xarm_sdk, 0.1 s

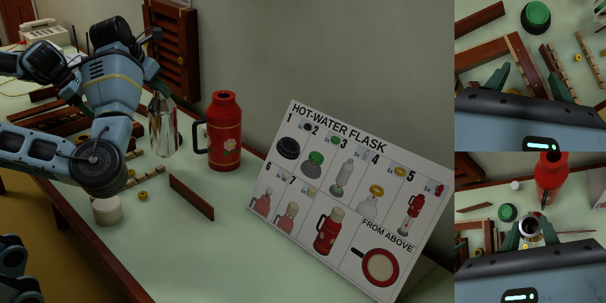R 545 -246 265, 55 13 -82, 23 -97 -1, 39. L 447 7 124, 51 -29 -81, -49 -87 0, 74. Base. Camera 121 -1189 740, 47 70 -54, 83 -56 0
right.set_servo_cartesian([545.4, -246.0, 265.5, -179.6, -34.8, 12.8])
right.set_gripper_position(298)
left.set_servo_cartesian([447.4, 7.0, 123.6, -179.9, -35.7, -29.5])
left.set_gripper_position(575)
base.move(0.0, 0.0, 0.0)

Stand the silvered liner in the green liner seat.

right.set_servo_cartesian([562.4, -208.3, 253.4, -179.2, -35.1, 13.6])
right.set_gripper_position(254)
left.set_servo_cartesian([447.4, 7.0, 124.5, -179.9, -35.8, -29.5])
base.move(-0.2, -0.1, 0.0)
